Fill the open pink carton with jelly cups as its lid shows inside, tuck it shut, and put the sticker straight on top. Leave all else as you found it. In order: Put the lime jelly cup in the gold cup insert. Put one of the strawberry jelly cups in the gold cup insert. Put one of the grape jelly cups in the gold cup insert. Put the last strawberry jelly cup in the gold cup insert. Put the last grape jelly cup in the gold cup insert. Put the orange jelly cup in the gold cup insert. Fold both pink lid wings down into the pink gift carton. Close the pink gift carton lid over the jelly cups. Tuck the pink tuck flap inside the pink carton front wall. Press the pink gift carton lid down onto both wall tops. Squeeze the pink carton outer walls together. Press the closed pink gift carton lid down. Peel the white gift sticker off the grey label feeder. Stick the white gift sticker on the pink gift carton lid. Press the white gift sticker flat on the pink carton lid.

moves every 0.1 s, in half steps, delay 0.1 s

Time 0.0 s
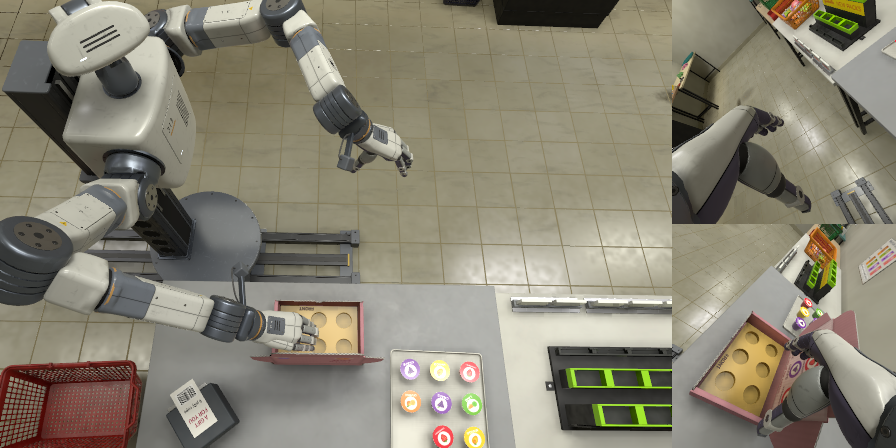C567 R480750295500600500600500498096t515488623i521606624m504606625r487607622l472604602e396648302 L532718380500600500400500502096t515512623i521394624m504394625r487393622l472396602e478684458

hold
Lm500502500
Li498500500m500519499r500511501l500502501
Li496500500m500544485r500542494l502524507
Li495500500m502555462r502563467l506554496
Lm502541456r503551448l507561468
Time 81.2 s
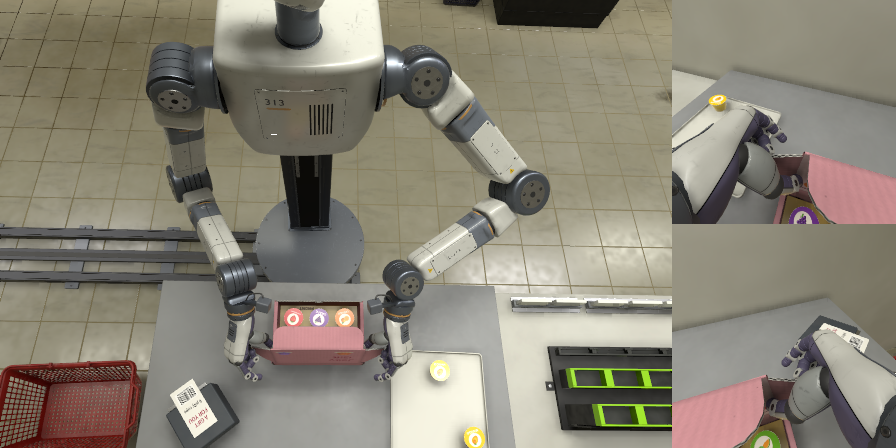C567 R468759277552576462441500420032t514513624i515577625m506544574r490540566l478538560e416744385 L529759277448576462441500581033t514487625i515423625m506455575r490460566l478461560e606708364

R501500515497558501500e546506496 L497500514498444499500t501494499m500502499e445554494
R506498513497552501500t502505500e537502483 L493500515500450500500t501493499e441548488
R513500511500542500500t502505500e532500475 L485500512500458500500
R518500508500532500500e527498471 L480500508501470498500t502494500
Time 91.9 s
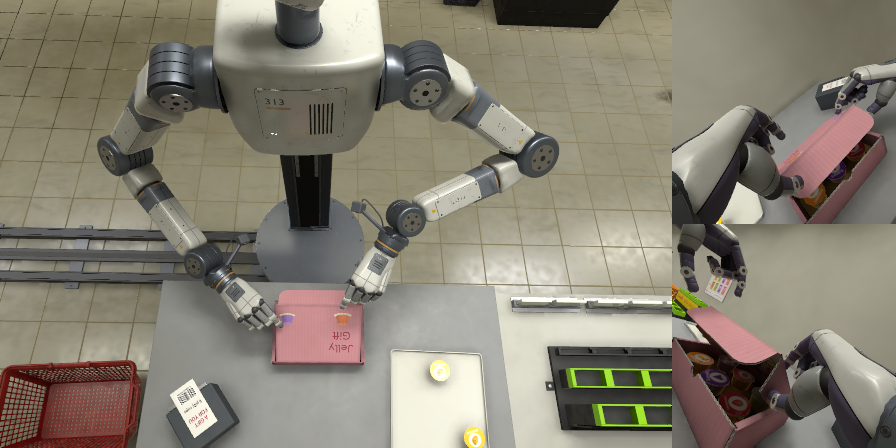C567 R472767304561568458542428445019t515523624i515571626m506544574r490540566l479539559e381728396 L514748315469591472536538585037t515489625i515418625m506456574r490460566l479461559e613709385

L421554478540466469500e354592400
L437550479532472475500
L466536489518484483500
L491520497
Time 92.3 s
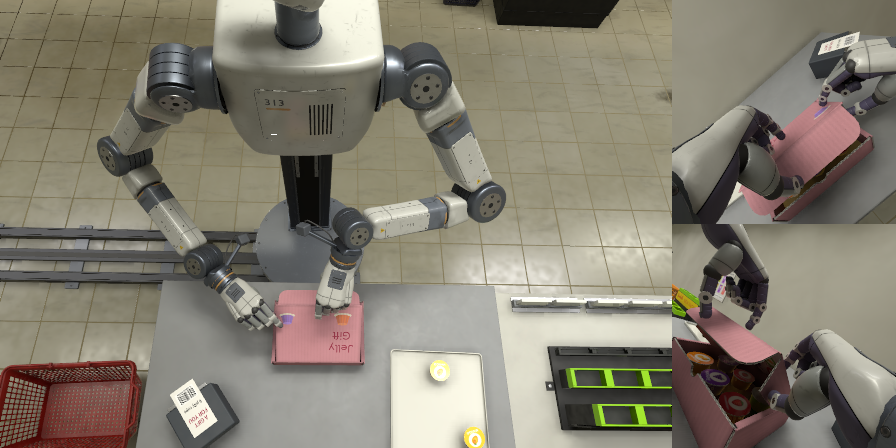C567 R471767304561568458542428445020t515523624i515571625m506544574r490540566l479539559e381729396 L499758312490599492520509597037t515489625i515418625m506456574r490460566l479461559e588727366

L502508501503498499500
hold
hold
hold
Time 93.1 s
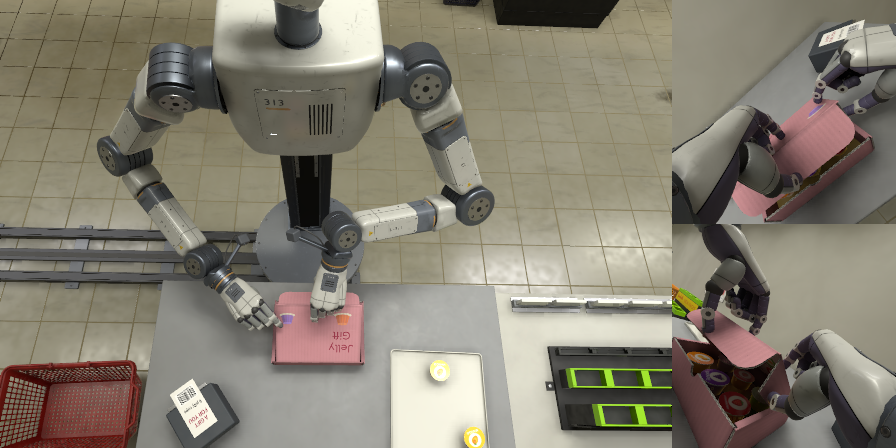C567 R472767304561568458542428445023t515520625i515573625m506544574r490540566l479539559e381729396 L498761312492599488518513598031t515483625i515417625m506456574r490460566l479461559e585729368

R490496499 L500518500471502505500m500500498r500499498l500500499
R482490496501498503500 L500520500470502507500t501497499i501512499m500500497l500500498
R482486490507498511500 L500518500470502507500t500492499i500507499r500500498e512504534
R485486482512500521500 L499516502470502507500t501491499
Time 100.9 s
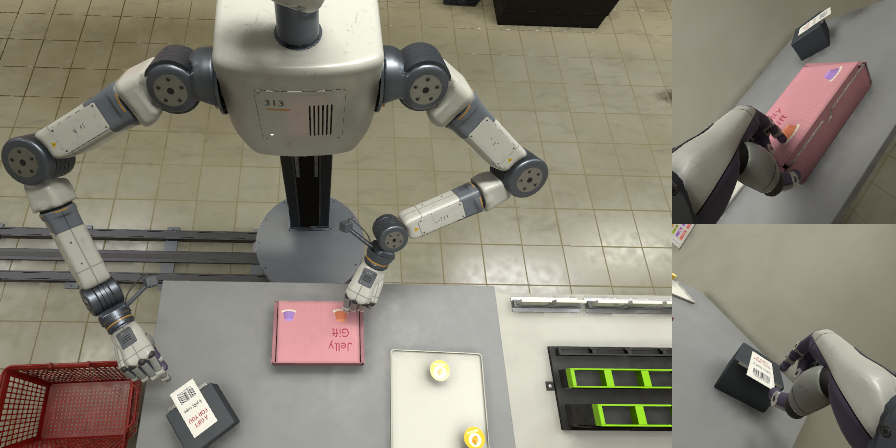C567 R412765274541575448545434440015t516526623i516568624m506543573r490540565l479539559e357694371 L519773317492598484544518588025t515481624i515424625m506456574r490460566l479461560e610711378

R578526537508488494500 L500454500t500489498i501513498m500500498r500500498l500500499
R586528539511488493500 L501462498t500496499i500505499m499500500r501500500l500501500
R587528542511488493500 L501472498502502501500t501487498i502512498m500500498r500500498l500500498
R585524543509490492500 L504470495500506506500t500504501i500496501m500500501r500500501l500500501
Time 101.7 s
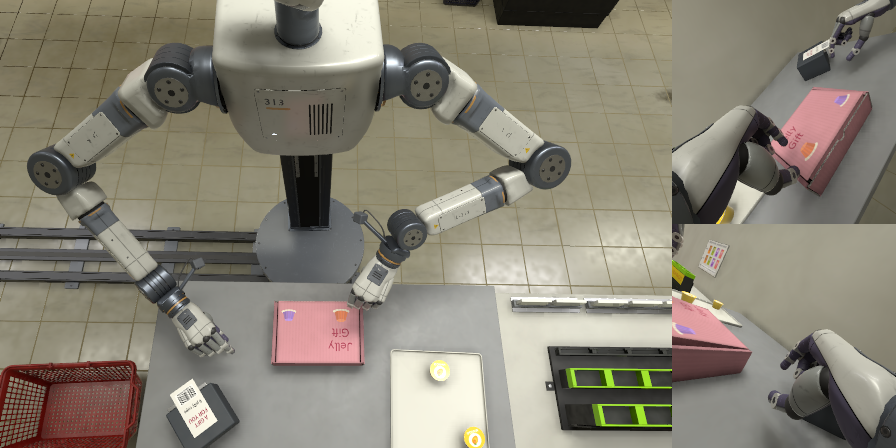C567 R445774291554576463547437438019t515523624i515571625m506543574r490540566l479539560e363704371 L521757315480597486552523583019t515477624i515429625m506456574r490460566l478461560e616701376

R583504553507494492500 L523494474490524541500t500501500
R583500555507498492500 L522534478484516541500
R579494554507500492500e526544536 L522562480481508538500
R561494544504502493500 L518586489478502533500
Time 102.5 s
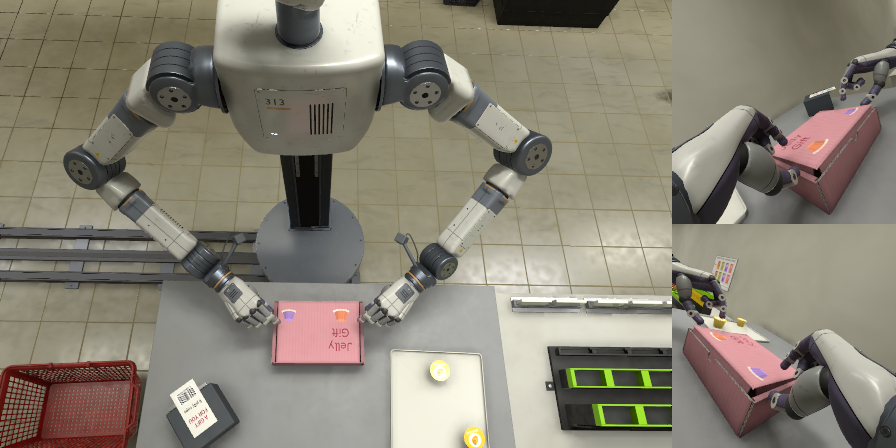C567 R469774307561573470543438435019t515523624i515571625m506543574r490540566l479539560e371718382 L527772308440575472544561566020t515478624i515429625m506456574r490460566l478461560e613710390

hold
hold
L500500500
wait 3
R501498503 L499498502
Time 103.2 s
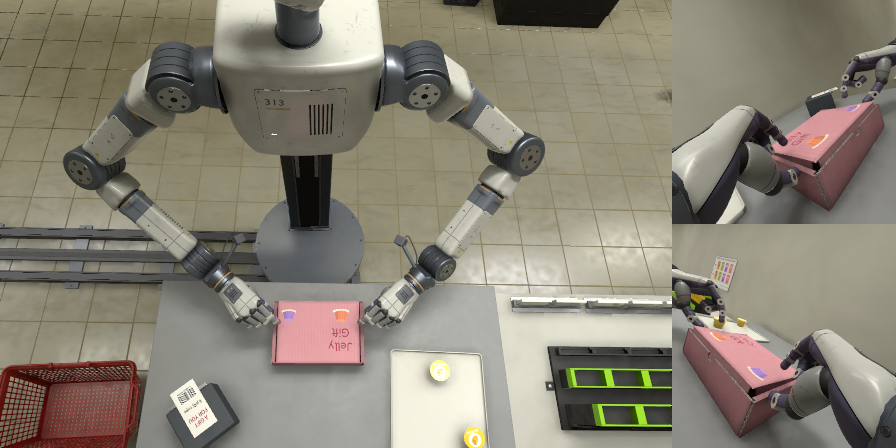C567 R469774307561573470543437435019t515523624i515572625m506543574r490540566l479539560e371718382 L527774307439573470543563565020t515478624i515429625m506456574r490460566l478461560e611713391

hold
hold
hold
R506504500 L494504500
R515508501 L487506500
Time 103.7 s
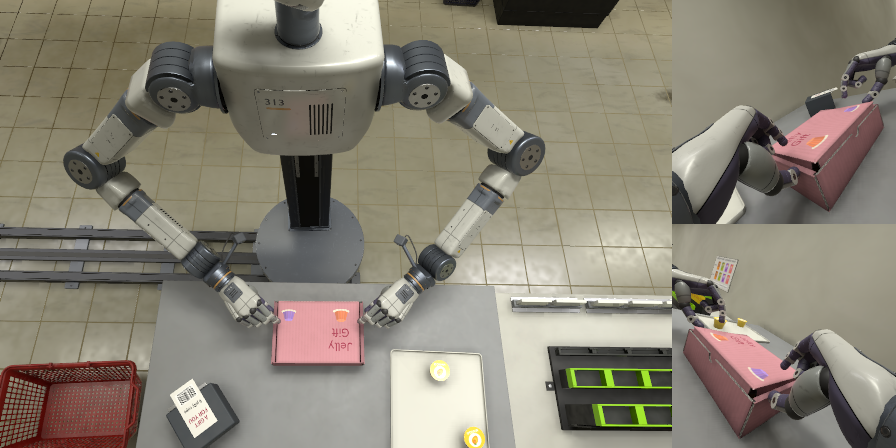C567 R469773308561573470543437435020t515523624i515571625m506543574r490540566l479539560e371718382 L527774308439573470543563565020t515478624i515429625m506456574r490460566l478461560e611713392

R516506501 L483506501
R516502501t502500500 L485502501
R516502501t505501500 L485502501
R515504499 L485504499t505498500
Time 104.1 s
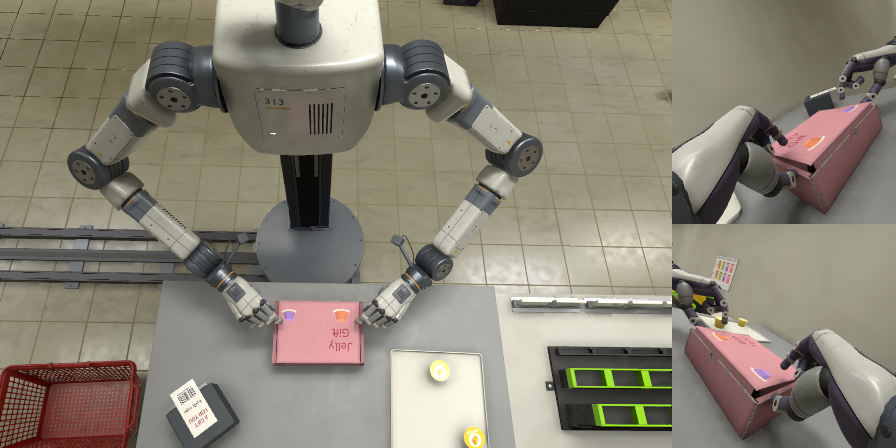C567 R471774308560574469543438435022t510520624i515572625m506543574r490540566l479539560e372720383 L525774308439574470543562565022t511480624i515429625m506456574r490460566l478461560e610714391

R515506499t509504501 L485504499t507497501
Rt511505501 Lt509496501
R513502500t512506501 L488502498t510495501
R513498500t513507500 L490500499t512493500
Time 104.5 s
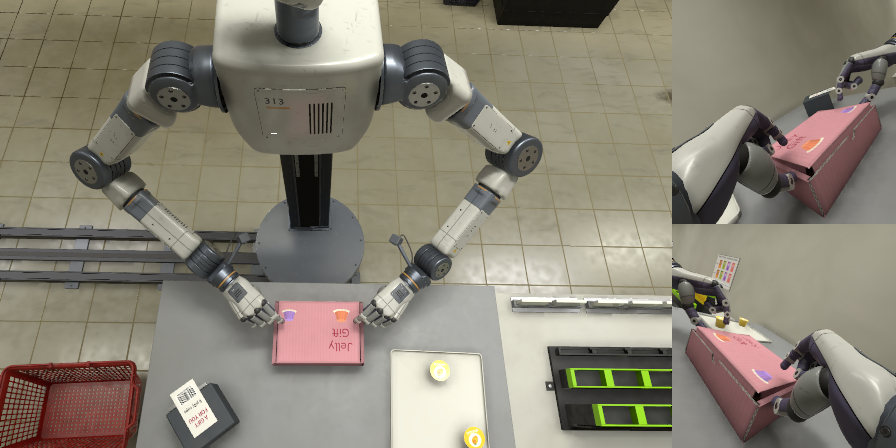C567 R472774308560574469544438435024t508518624i515572625m506543574r490540566l479539560e373721383 L525774308440574470544562565024t509481624i515429625m506456574r490460566l478461560e610714391

R513494500t515508500 L490496499t513492500
R513490500499500496500t516509500 L487490500t514491500
R513482500t517511499 L487482500t514490499
R511476499t517513499 L487476500t516488499
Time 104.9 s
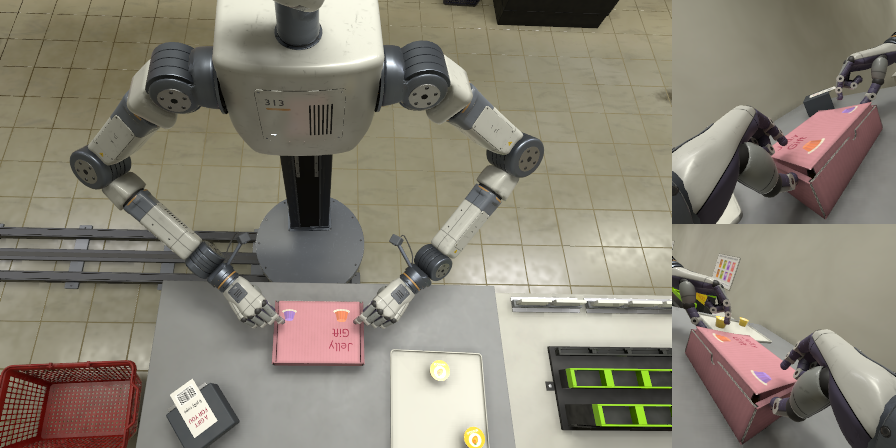C567 R472773308559574470544438435026t510516625i515571625m506543574r490540566l479539560e373721384 L525773307440575470544562565026t509484625i515429625m506456574r490460566l478461560e611714391

R511472499t517515498 L488472498t517486498
R511470498t517517498 L488470498t517484498
R513466494t517519497 L487468496t518483497
R511464491t517520497 L486466491t518481497
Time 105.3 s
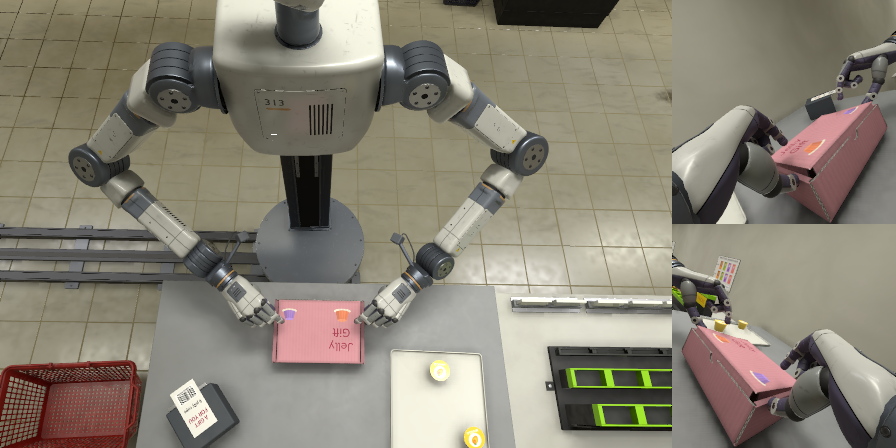C567 R472769307559575470545438435027t512515625i515572625m506543574r490540566l479539560e372720385 L525768307441575470545562565027t510484625i515429625m506456574r490460566l478461560e613711391

R512464489t517521496 L484464490t518480496
R512466489t517522495 L485466489t519480496
R513466485t518523495 L484466486t519479496
R513468485t518523495 L484470486
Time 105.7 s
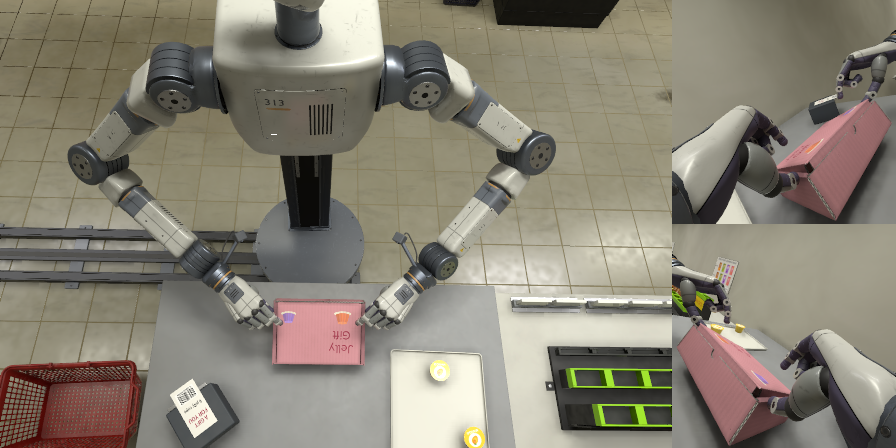C567 R472762305559575470545438435026t512517625i515572625m506543574r490540566l479539560e372720385 L525762305441575470545561565025t511482624i515429625m506456574r490460566l478461560e615708389

R516478491t518523494 L482478490t520478495
Rt518524494 Lt520478495
Rt519524494 Lt521478494
Rt519524494 Lt521477494
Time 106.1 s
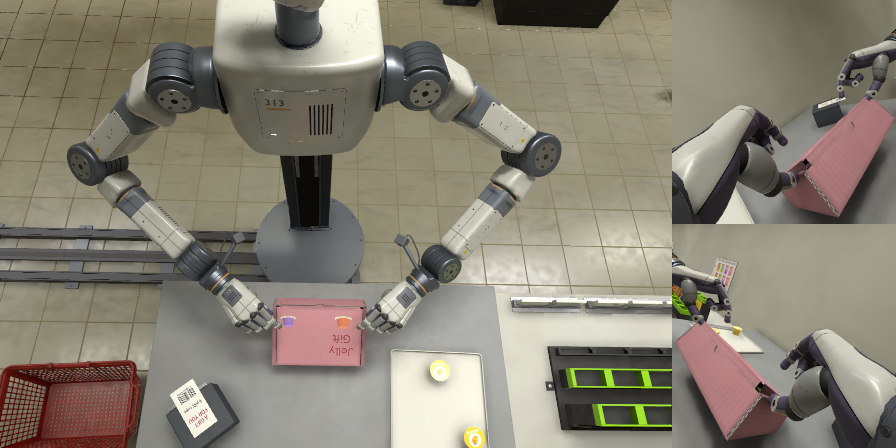C567 R471759302559575470545439435023t513519624i515572625m506543574r490540566l479539560e372720385 L526759302441575470545561565023t512481624i515429625m506456574r490460566l478461560e616706387

hold
Rt519524493 Lt522477494
Rt520524493
L479498506t523477493
R518506510t520524493 L479506512t523477493
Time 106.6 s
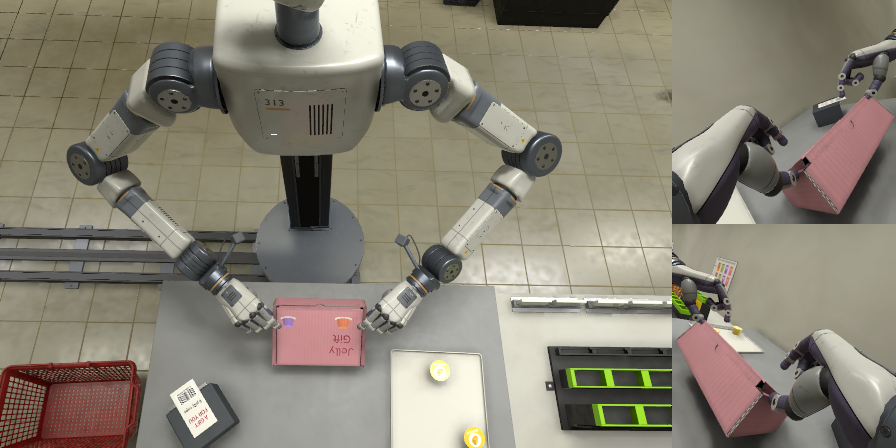C567 R471759302559575470545439435021t513521624i515572625m506543574r490540566l479539560e372719385 L526759302442575470545561565022t513479624i515429625m506456574r490460566l478461560e616706387

R518516516t520524493 L478516520t523476493
R518524521 L478524522
R520526517t521525492 L477526520
R520530515 L477528513
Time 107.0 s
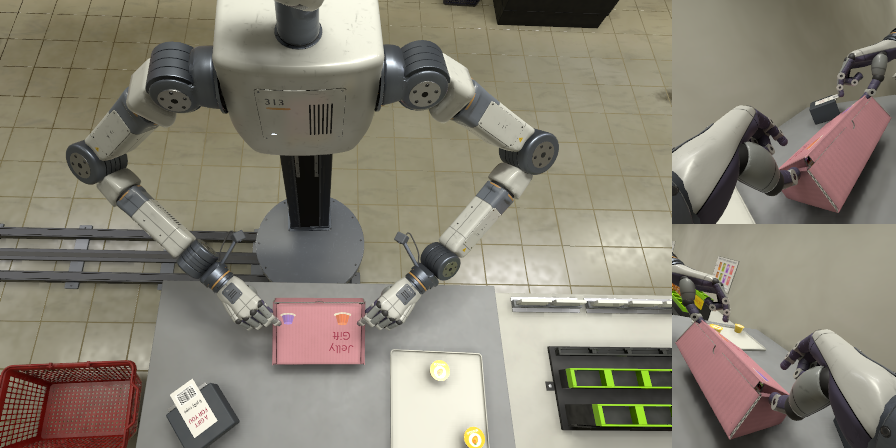C567 R471763305559575470545439436021t513521624i515572625m506543574r490540566l479539560e371719385 L526763305442575470546561565020t515478624i515429625m506456574r490460566l478461560e615707389

R521530513 L477530511
R521528511t521524493 L475528511
R522524510t521523493 L475526511
R521520507t521522493 L476520509
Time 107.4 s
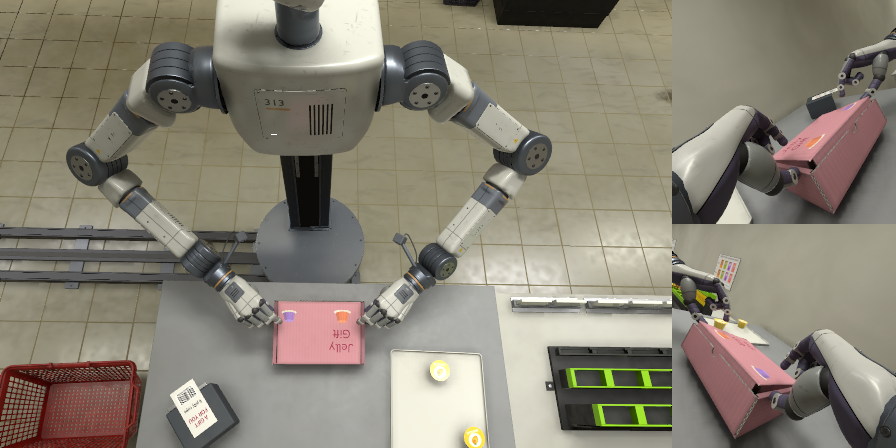C567 R471769307559575470545439435020t513523624i515572625m506543574r490540566l479539560e371719385 L526769307442576470546561565020t515478624i515429625m506456574r490460566l478461560e613710390

R521518507 L477520507t520477492
R521516505t521521494 L475516504
R520512503 L475512504t519477493
R520508503t521520494 L475508504
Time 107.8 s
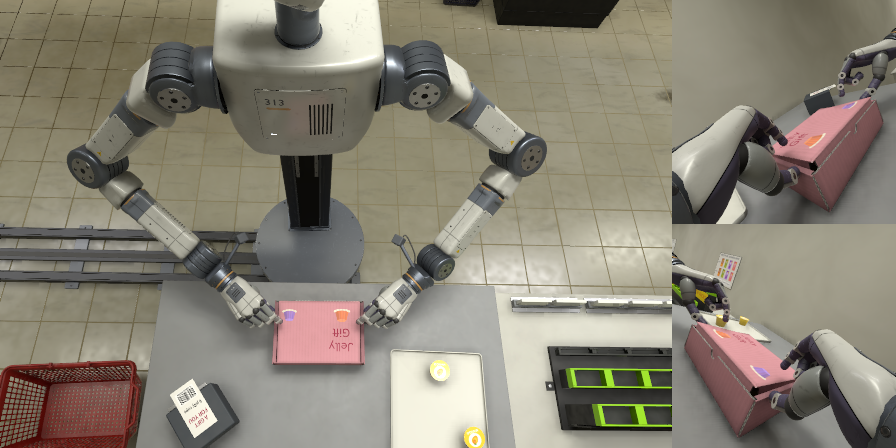C567 R471773308559575470545439435019t514523624i515572625m506543574r490540566l479539560e372720383 L527773307442576470546561565019t515477624i515429625m506456574r490460566l478461560e612712391

R520506503 L475506504
R522504503t521520494 L476504502t519479494
R520506503t521519495 L478504503t518480494
R516506501t521518495 L480504502
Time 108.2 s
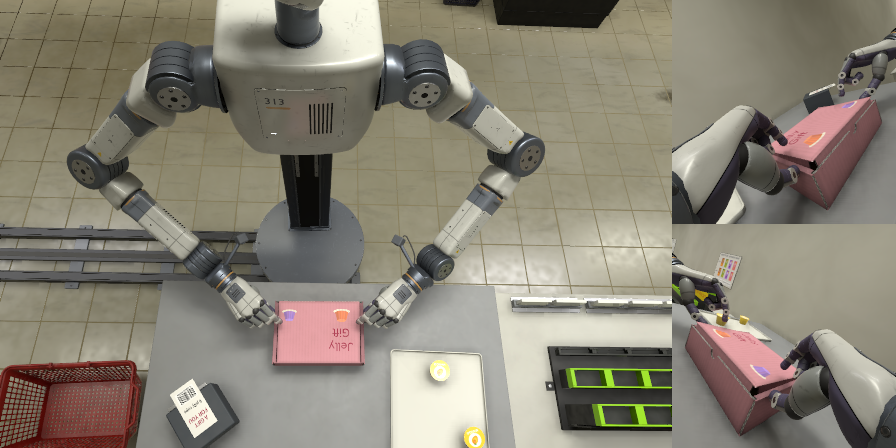C567 R470774308559575469545438436018t514524624i515572625m506543574r490540566l479539560e372720383 L527775308441575470545561565018t515475624i515429625m506456574r490460566l478461560e611713391

R515504501 L483504501t518482495
R516502501t519515496 L483502501t517483495
Rt518514496 Lt516485495
Rt517513496 Lt515486496
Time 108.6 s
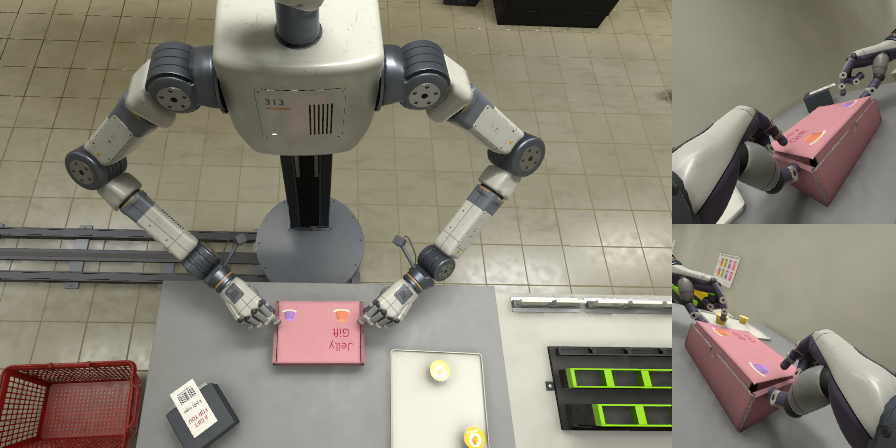C567 R469775308559575470545438435016t517526624i515572625m506543574r490540566l479539560e372719382 L527775308441575470545561565016t517473624i515429625m506456574r490460566l478461560e611713391

Rt517512496 Lt515487496
Rt516511497 Lt514488497
R514498503t516510497 L485498501t514489497
R504496501t515509497 L496494501
R499494502t514509498 L500494500t513490497
Rt511508498 Lt511490498
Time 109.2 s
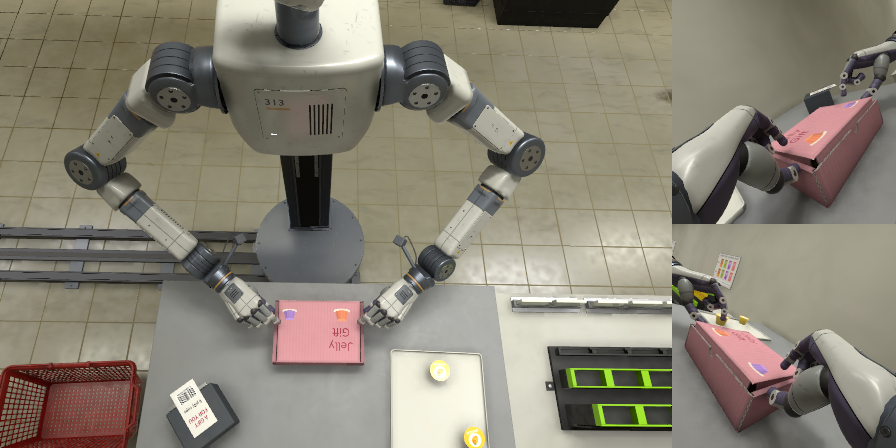C567 R469775308560575470545438435017t520526624i515572625m506543574r490540566l479539560e371718382 L528775308440575470545562565016t519474624i515429625m506456574r490460566l478461560e611713391

Rt508507498 Lt508492498
Rt506505498 L491496503t506494498
Rt505505499 Lt505495499
Rt504504499 L491496501501498503500t504500499i500495500
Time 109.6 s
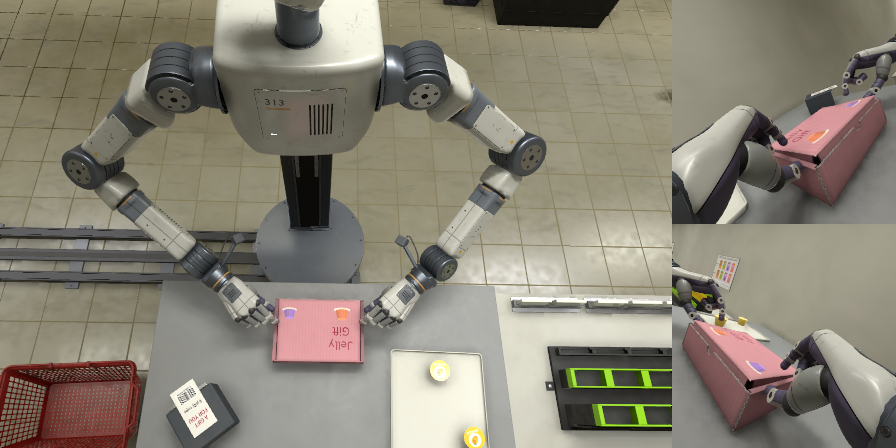C567 R468774308560574470544438435016t523526624i515572625m506543574r490540566l479539560e371718382 L528774308440574470544562565016t522473624i515429625m506456574r490460566l478461560e612713391

Rt502504499 L488488504504494495500t503505500i500492500
Rt501504499 L484478509510490484500t502507500
Rt500503499 L483472513512488477500t501506500
Rt499502500 L482472515513488473500t500503500
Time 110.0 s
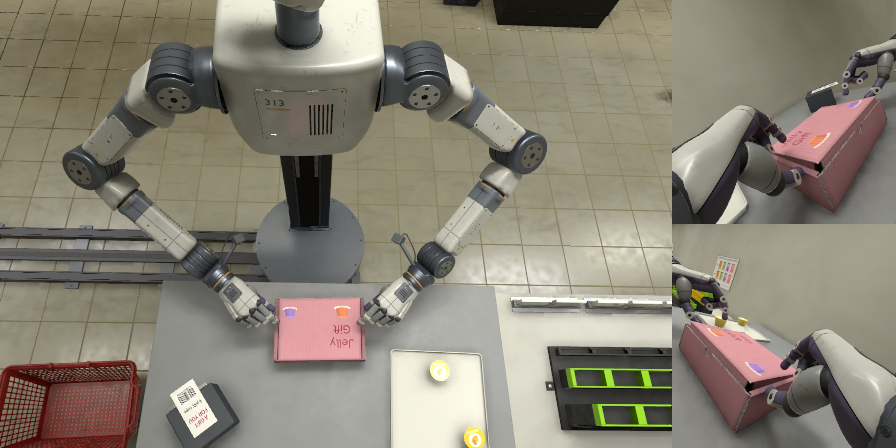C567 R469774308561574470543438435017t521525624i515572625m506543574r490540566l479539560e371718382 L527773308445578470545558568028t520482625i515422625m506456574r490460566l478461560e612712393

Rt496499500 L482480515515486469500t496502500
Rt494496501 L482488517517486470500t494502500
Rt495496500 L479496518516486472500e487516494
Rt497497500 L477502518514486471500
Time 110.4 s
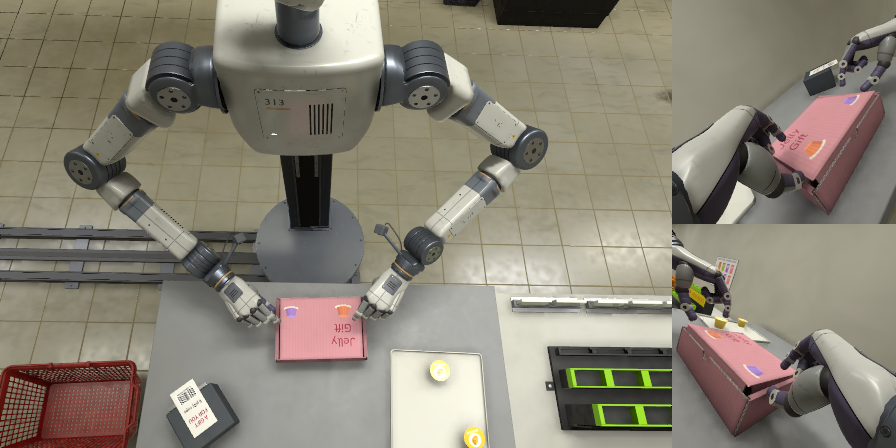C567 R469774308561573469543437435017t518526624i515572625m506543574r490540566l479539560e371719382 L524769312464590475548541577031t518485625i515421625m506456574r490460566l478461560e612712395

Rt499498500 L476508521515486469500
L479512525515488469500
L487516519512490477500
L495518509507494485500
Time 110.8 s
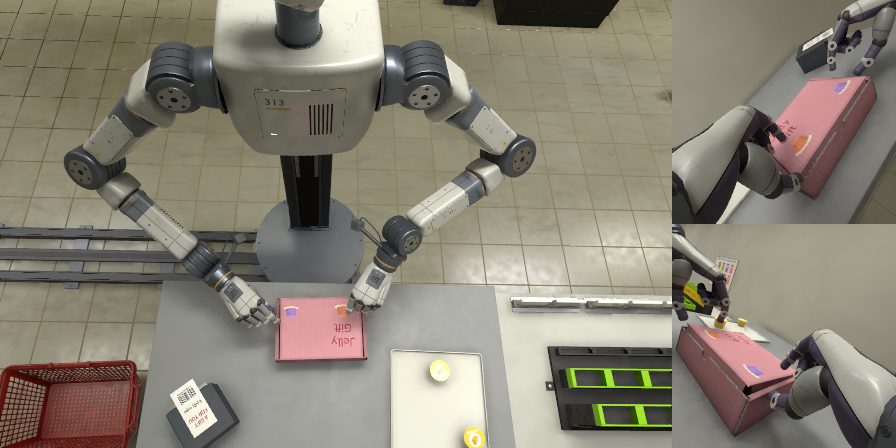C567 R469774308561573469543437435020t515523624i515572625m506543574r490540566l479539560e371719382 L521771316485597482547523585032t516486624i515421625m506456574r490460566l478461560e607718393

L498524506
L501526504
L499524504
L499520502
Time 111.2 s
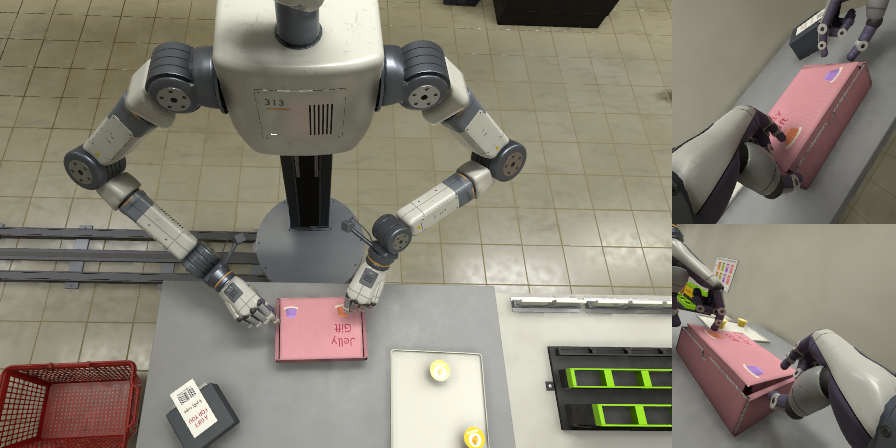C567 R469774308561573469543437435020t515522624i515572625m506543574r490540566l479539560e371719382 L520775318492599485546517587032t516486624i515421625m506456574r490460566l478461560e604721393

L499518502
L499518502
hold
hold
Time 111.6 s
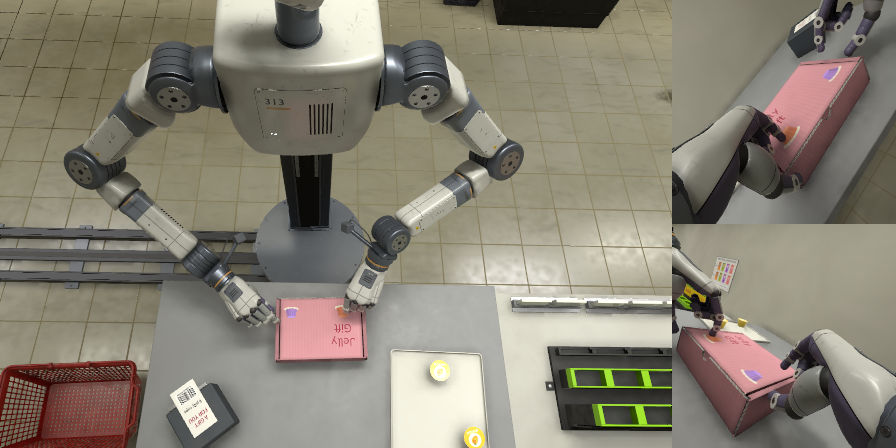C567 R469774308561573469543437435020t515522624i515572625m506543574r490540566l479539560e371719382 L520778318492598484546518587032t516486624i515421625m506456574r490460566l478461560e603722394

hold
R492488493499500502500t500497500i500503500 Li501500501
R480478483497502503500
R455494466496502505500
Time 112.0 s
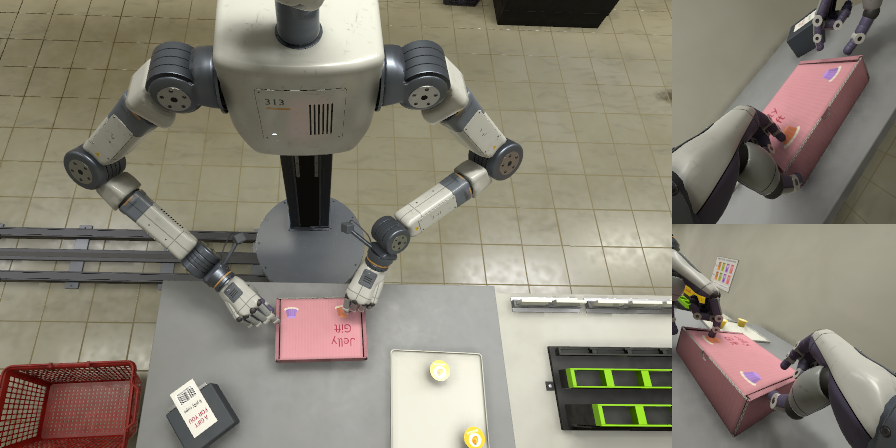C567 R469773308561573469543437435021t515522624i515572625m506543574r490540566l479539560e371718382 L520778318491598484546518587032t516486624i515421625m506456574r490460566l478461560e603722394

R432520450494504506500
R417522438493506508500
R417510440492506510500 Li501500500
R412498443490506509500
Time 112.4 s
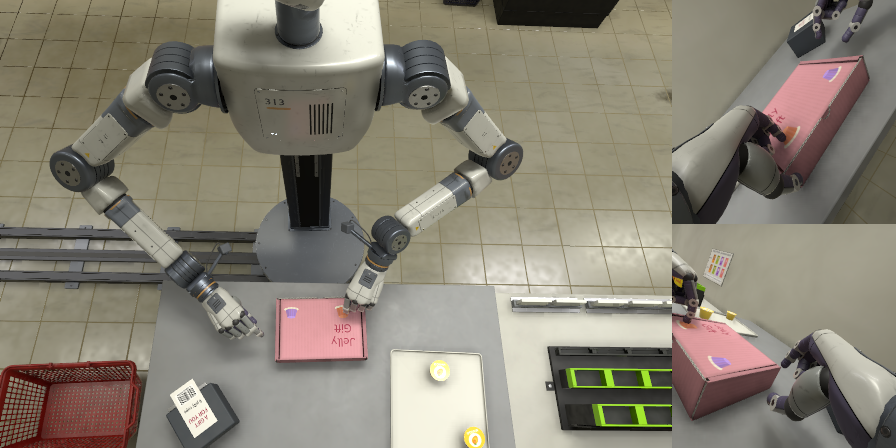C567 R457775299557575465544437436024t515520624i515574625m506543574r490540566l479539560e367712377 L520778318491598484546518587032t516486624i515421626m506456574r490460566l478461560e603722394

R410492447490506509500e476458477
R408484446491508508500e477458482 Li501499500
R410480449491508508500
R408478452491508508500
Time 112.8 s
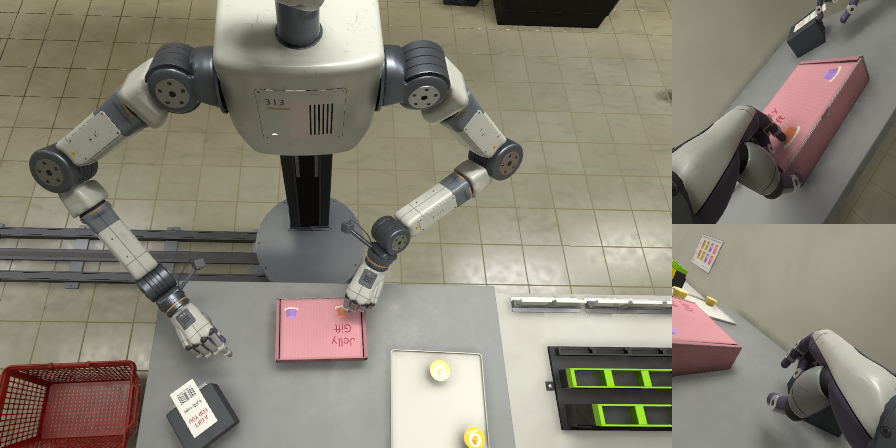C567 R439773287550575458545435438024t515520624i515574625m506543574r490540566l479539560e362704372 L520778318491598484546518587032t516486624i515421626m506456574r490460566l478461560e603723394

R408474454491508508500
R407470456491510508500 Li500499500
R412468462492510506500
R432474471494508504500
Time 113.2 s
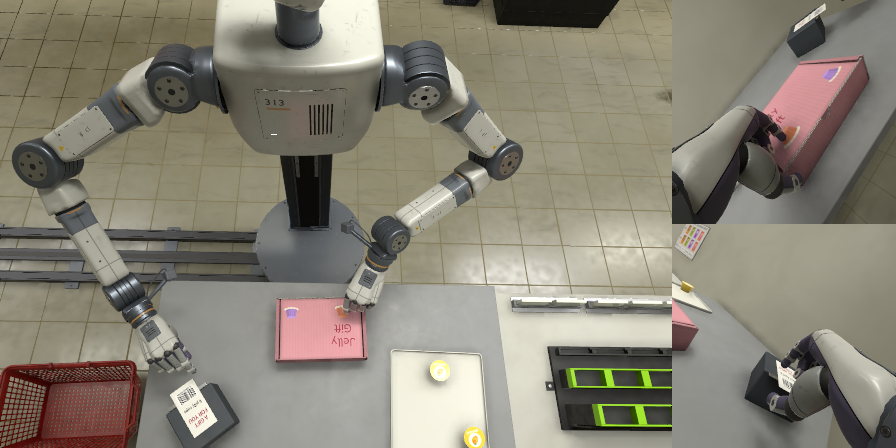C567 R420768278544575450545434440024t515520624i515574625m506543574r490540566l479539560e359697371 L520778318491598484546518587032t516486624i515420625m506456574r490460566l478461560e603723394

R456484481497504503500
R478494490 Li500500501
hold
hold
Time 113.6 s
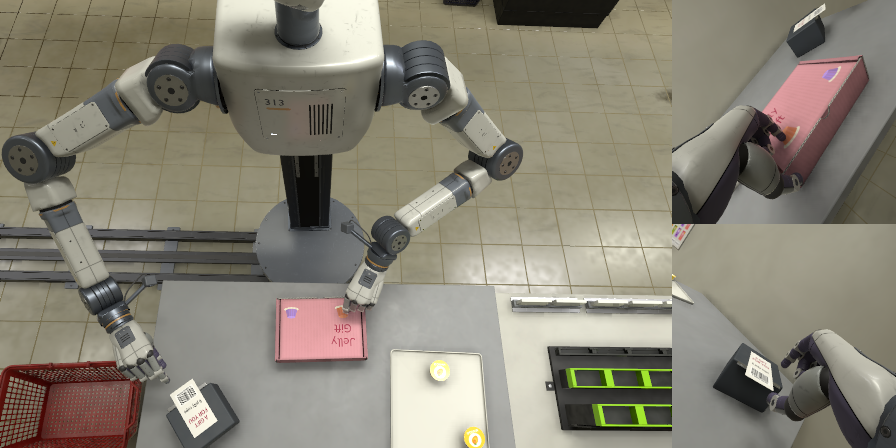C567 R410764273540574447544433440024t515520624i515574625m506543574r490540566l479539560e357694371 L520778318491598484546518587032t516486624i515420625m506456574r490460566l478461560e603723394

hold
Li500500499
hold
R503502499498500499500
R507514492489500494500 L502496501
R510530484481500487500 L502488501
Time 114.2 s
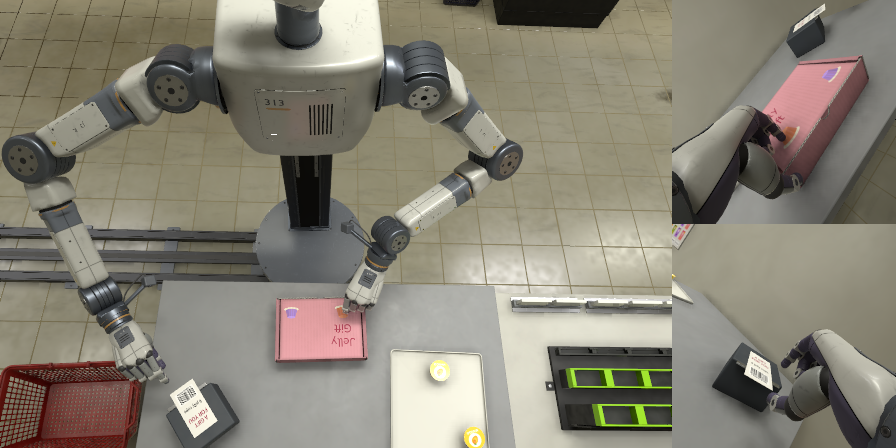C567 R410764273540574446544433441024t515520624i515574625m506543574r490540566l479539560e357694371 L520778318491598484546518587032t516486624i515420625m506456574r490460566l478461560e603723394

R513546479475502481500 L501476498
R517550476472502478500 L501466498
R519540475475500481500 L501458498
R518526477480500485500 L500454500
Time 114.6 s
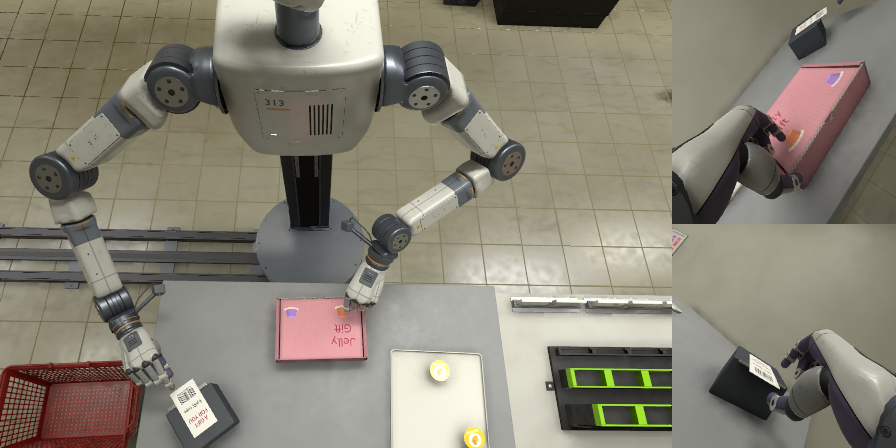C567 R413771269548560435535420452024t515520624i515574625m506543574r490540566l479539560e366707368 L520774318492598485546517587032t515486624i515421625m506456574r490460566l478461560e604721393

R515512482 L500462500
R511506487 L500474500
L500488500
R501502496500500500500
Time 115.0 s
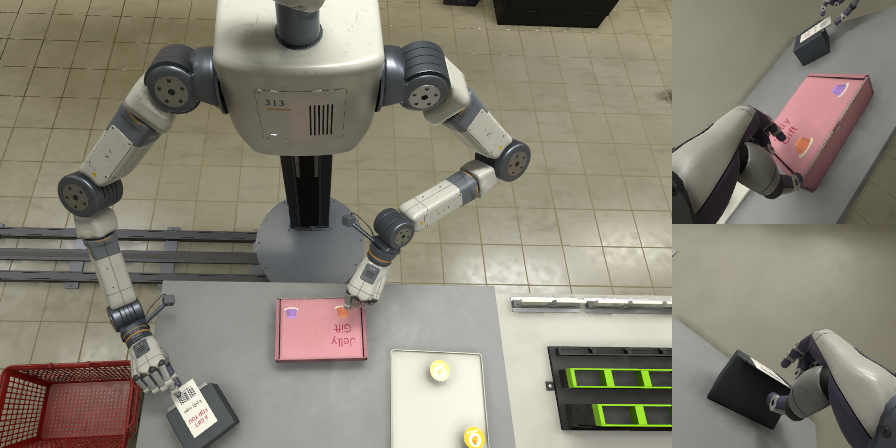C567 R416774265552550431530413460024t515520624i515574625m506543574r490540566l479539560e374715363 L520767318492598485546517587032t515486624i515421625m506456574r490460566l478461560e606720391

hold
L500500500
hold
Rt500505500i500496500 Lt499488500i500512500
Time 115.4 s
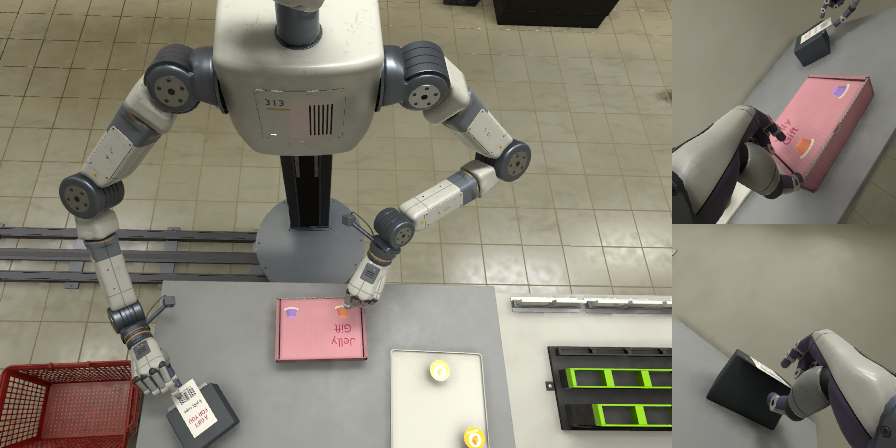C567 R416774264552550431530413460024t515520624i515574625m506543574r490540566l479539560e375715362 L520766318492598485546517587032t515486624i515421625m506456574r490460566l478461560e606719391

hold
Rt500505500i500496500 Lt500492500i500508500
Rt500504500i500496500 Lt501496499i501504499m500500499r500500499l501500499
Rt500504500i500496500 Lt500497500i500503500m499500500r500500501l501500500
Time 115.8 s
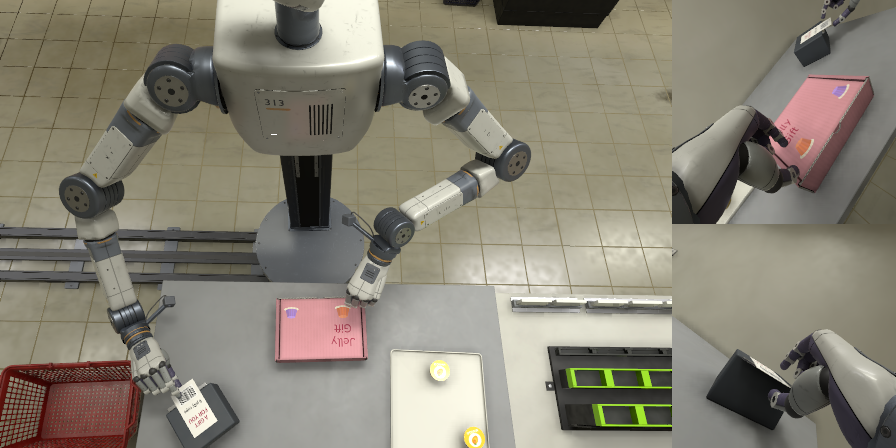C567 R416774264552550430530413460017t515525624i515571625m506543574r490540566l479539560e375715362 L520766318492598485546517587016t515475625i515431625m506456574r490460566l478461560e606719391

Rt500504500i500496500 Lt500498500i500503500m500500499r500500499
Rt500504500i500496500 Lt500494499i500506499m500500498r500500498l500500498
Rt500504500i500496500 Lt500499500i500501500m500500501r499500500l500500499
Rt500504500i500495500 Lt500501500m500500501r500500501l500500501
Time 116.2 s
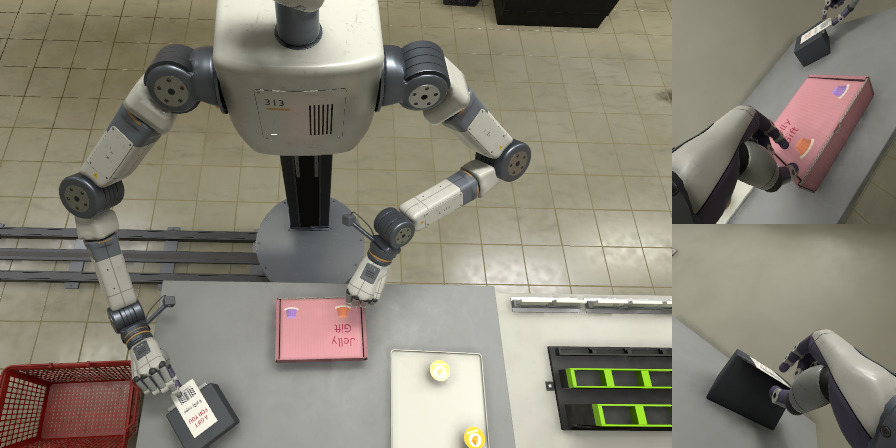C567 R416774264552550431530413460010t515530624i515566625m506543574r490540566l479539560e375715362 L520766318492598485546517587009t515471624i515436624m506457573r490460565l479461559e606719391

Rt500504500i500495500 Ll500500501
Rt499504500i500495500
Rt499504500i500495500
Rt500504500i501495500
